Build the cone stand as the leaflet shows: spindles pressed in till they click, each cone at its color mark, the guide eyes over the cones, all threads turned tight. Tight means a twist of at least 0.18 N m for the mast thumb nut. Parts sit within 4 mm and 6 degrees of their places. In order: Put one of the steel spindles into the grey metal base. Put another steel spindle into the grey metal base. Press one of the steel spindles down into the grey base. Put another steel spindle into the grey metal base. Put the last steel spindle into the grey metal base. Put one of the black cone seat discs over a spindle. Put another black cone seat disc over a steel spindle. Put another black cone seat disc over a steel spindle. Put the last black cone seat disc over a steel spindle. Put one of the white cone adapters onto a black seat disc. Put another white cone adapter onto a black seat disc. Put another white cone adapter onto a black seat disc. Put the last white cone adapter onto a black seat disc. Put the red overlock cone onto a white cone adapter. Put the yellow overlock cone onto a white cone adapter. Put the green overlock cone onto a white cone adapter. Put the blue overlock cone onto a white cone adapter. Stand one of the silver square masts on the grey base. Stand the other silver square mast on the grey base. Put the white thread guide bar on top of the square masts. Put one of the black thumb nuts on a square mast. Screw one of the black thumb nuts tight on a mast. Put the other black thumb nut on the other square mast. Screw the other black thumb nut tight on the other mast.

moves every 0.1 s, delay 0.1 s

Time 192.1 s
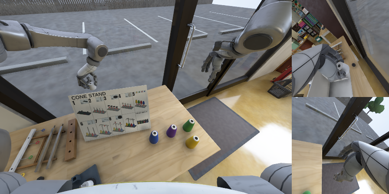C548 R577565345501600500516500599060t512512634i526589636m507589635r489543571e644506268 L418595363500600500587500549028t515472634i526428635m507427636r489453560e394517312

L500449499t500492498e511465491
L500454499t500492498e510471491
L500462499t500492498e511475493
L499472499t500492498e509483496
L499481499t500492498
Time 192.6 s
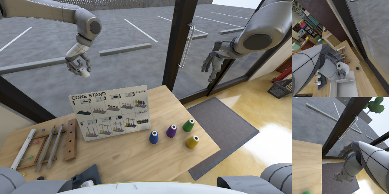C548 R577566345501600500516500599060t512512634i526589636m507589635r489543571e643507268 L418573363500600500587500549028t515472634i526428635m507427636r489453560e398498306

L499489499t500492498
L499495499t500492498
Lt500492498
Lt500492499
Lt500492499
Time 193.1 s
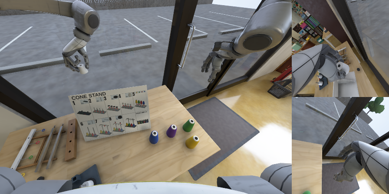C548 R577566345501600500516500599060t512512634i526589636m507589635r489543571e644507268 L418567363499600500587501549028t515472634i526428635m507427636r489453560e399495305

Lt500492498 B498498502
Lt500491498 B492494507
Lt500491498 B483488514
Lt500492498 B475481522
Lt500492498 B467474529
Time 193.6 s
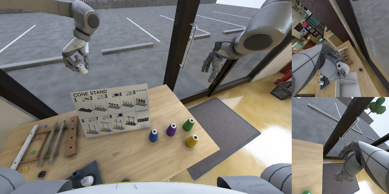C548 R577566344501600500516500599060t512512634i526589636m507589635r489543571e644506266 L418568362499600499587501549028t515472634i526428635m507427636r489453560e399495305

Lt500492498 B460469535
Lt500492498 B455465540
Lt500492498 B452461544
Lt500492498 B449459546
Lt500492499 B448459546
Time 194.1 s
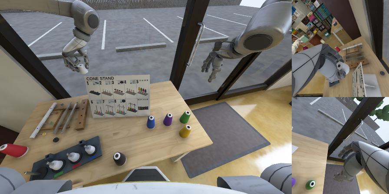C548 R577565344501600500516500599060t512512634i526589636m507589635r489543571e643507268 L418568363499600499587501549028t515472634i526428635m507427636r489453560e399495309

Lt500492499 B449459545
Lt500492498 B452461544
Lt500491498 B455464541
Lt500492498 B460469536
Lt500492498 B466474530
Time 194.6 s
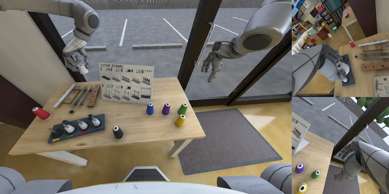C548 R577566345501600500516499599060t512512634i526589636m507589635r489543571e642507269 L418567363499600500587501549028t515472634i526428635m507427636r489453560e398496310

Lt500492498 B473480523
Lt500492498 B482486516
Lt500492498 B491493508
Lt500492498
Lt500492498
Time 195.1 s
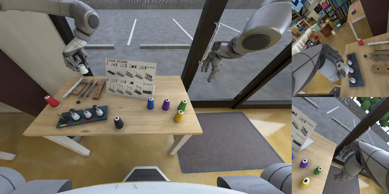C548 R577566345501600501516499599060t512512634i526589636m507589635r489543571e643507270 L418567364499600500587501549028t515472634i526428635m507427636r489453560e399496307

Lt500492499
hold
hold
Lt500491498
Lt500492498
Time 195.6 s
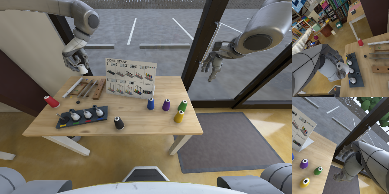C548 R577566345501600501516499599060t512512634i526589636m507589635r489543571e644507268 L418567363499600500587501549028t515472634i526428635m507427636r489453560e399495305

Lt500492498
Lt500492498
hold
L496502495500501500500
L489507492500502500500
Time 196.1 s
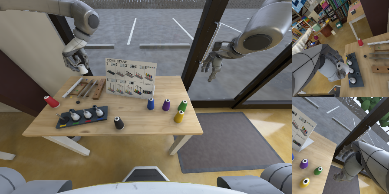C548 R577566345501600500516500599060t512512634i526589636m507589635r489543571e644507268 L418568363499600499587501549028t515472634i526428635m507427636r489453560e399495305

L480514488500504500500
L472520484500506500500
L466524480500507500500
L463526478500507500500
L462527477500508500500
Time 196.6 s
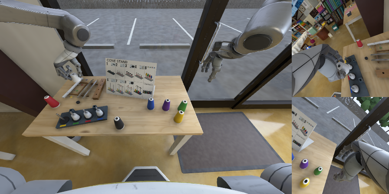C548 R577566345501600500516500599060t512512634i526589636m507589635r489543571e644507268 L405578355499600499592501540028t515472634i526428635m507427636r489453560e389498299

L462528476500508500500
L461529476500508500500e475509477
L461528477500508500500
L462528477500508500500
L462528477500508500500e474520473
